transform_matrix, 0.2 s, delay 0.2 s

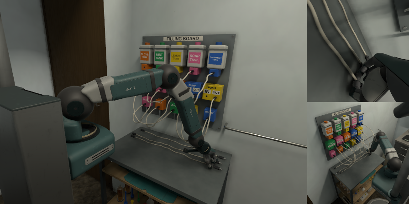R 593 -364 -1, -4 -40 -92, 99 -10 0, 0, tips 18 35 106, 20 51 107, 6 44 71. Base. Camera -251 -489 591, 82 50 -28, 53 -85 3
matrix: 0.095 0.995 -0.036 0.593 0.911 -0.101 -0.400 -0.364 -0.401 0.005 -0.916 -0.001; gripper: 0.000; thumb: 0.018 0.035 0.106; index: 0.020 0.051 0.107; middle: 0.006 0.044 0.071
base: 0.000 0.000 0.000

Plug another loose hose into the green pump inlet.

matrix: 0.093 0.995 -0.038 0.588 0.911 -0.100 -0.400 -0.365 -0.401 0.003 -0.916 0.023; thumb: 0.019 0.044 0.102; index: 0.021 0.043 0.103; middle: 0.006 0.044 0.066
